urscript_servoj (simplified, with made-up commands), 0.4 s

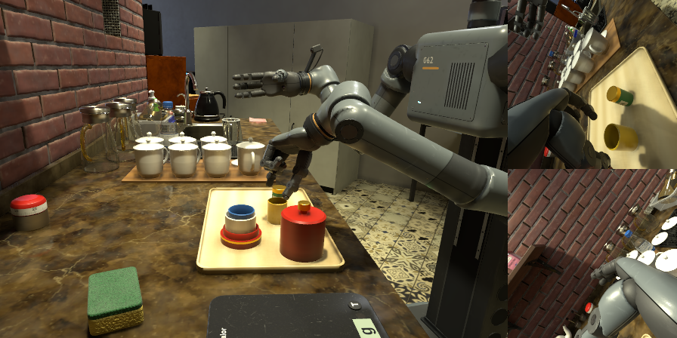R joints 8 26 -25 131 -21 -53 137, 587 -129 290, 74 67 -1, 67 -74 -11, 96, tips 17 -13 122, 29 106 124, 6 107 125, -18 107 121. L joints 24 26 -7 98 -128 73 120, 597 103 89, 42 6 -91, -30 95 -8, 36, tips 17 -10 124, 27 -82 125, 6 -44 75, -13 -40 67. Torso joints 601. Camera 816 749 327, -24 -93 -29, -97 25 2
right: servoj([0.1408, 0.4468, -0.4278, 2.2809, -0.3611, -0.9179, 2.3900])
right: rq_move(0)
right: set_thumb([0.017, -0.013, 0.122])
right: set_index([0.029, 0.106, 0.124])
right: set_middle([0.006, 0.107, 0.125])
right: set_ring([-0.018, 0.107, 0.121])
left: servoj([0.4160, 0.4496, -0.1267, 1.7030, -2.2324, 1.2754, 2.0949])
left: rq_move(159)
left: set_thumb([0.017, -0.010, 0.124])
left: set_index([0.027, -0.082, 0.125])
left: set_middle([0.006, -0.044, 0.075])
left: set_ring([-0.013, -0.040, 0.067])
set_torso([0.601])

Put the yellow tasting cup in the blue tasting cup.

left: servoj([0.4084, 0.4476, -0.1305, 1.7032, -2.2318, 1.2699, 2.0915])
left: rq_move(160)
left: set_middle([0.006, -0.044, 0.074])
left: set_ring([-0.013, -0.041, 0.066])
